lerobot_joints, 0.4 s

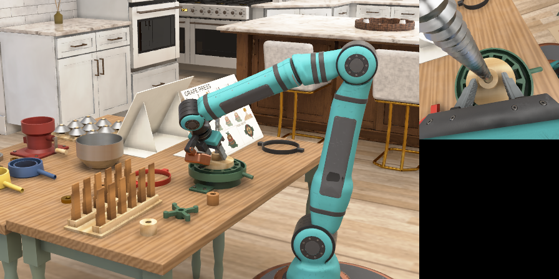R joints -8 -14 130 -37 83 -58, 439 -82 100, -14 -62 -77, -97 22 0, 55. Camera -358 1987 798, 35 -89 -28, -93 -37 0
{"j1.pos": -7.8, "j2.pos": -14.3, "j3.pos": 129.6, "j4.pos": -36.9, "j5.pos": 82.8, "j6.pos": -58.4, "grip.pos": 50}

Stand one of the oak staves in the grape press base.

{"j1.pos": -7.9, "j2.pos": -14.6, "j3.pos": 129.2, "j4.pos": -37.0, "j5.pos": 83.4, "j6.pos": -58.7, "grip.pos": 49}
